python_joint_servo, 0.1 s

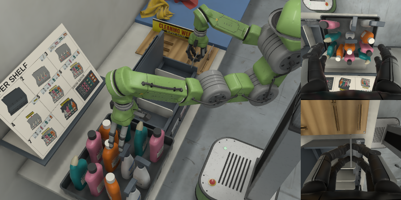R joints -4 -23 51 75 139 127 -40, 433 -152 116, 1 7 -100, -100 0 -1, 0, tips 18 -7 146, 18 8 146, -18 7 146, -18 -7 146. L joints 39 10 78 29 107 162 -21, 462 502 345, 0 0 -100, 0 100 0, 126, tips 18 74 147, 18 -74 147, -18 -74 147, -18 74 147. Torso joints 836. Base. Camera 125 1020 1311, 26 -55 -79, -90 -43 0
right.servo_j([-0.075, -0.404, 0.893, 1.303, 2.425, 2.220, -0.696])
right.gripper.move(0.000)
right.move_thumb(0.018, -0.007, 0.146)
right.move_index(0.018, 0.008, 0.146)
right.move_middle(-0.018, 0.007, 0.146)
right.move_ring(-0.018, -0.007, 0.146)
left.servo_j([0.674, 0.180, 1.365, 0.509, 1.872, 2.835, -0.374])
left.gripper.move(0.126)
left.move_thumb(0.018, 0.074, 0.147)
left.move_index(0.018, -0.074, 0.147)
left.move_middle(-0.018, -0.074, 0.147)
left.move_ring(-0.018, 0.074, 0.147)
torso.move(0.836)
base.move(0.000, 0.000, 0.000)

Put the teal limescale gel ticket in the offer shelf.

right.servo_j([-0.245, -0.429, 0.871, 1.367, 2.453, 2.227, -0.522])
right.move_thumb(0.018, 0.007, 0.139)
right.move_index(0.018, -0.014, 0.134)
right.move_middle(-0.018, -0.014, 0.135)
right.move_ring(-0.018, 0.014, 0.134)
left.servo_j([0.675, 0.180, 1.364, 0.510, 1.873, 2.834, -0.374])
